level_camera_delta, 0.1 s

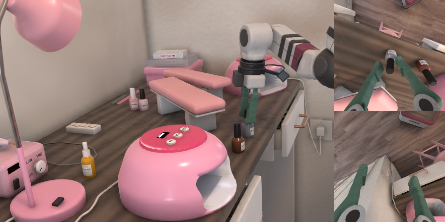R 639 329 1363, 0 100 0, -94 0 -34, 100. L 180 378 1046, -11 99 8, 14 9 -99, 32. Camera 440, -3 31 95, 100 10 0

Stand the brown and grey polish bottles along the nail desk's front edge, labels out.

R500500500 L501486498519502506518
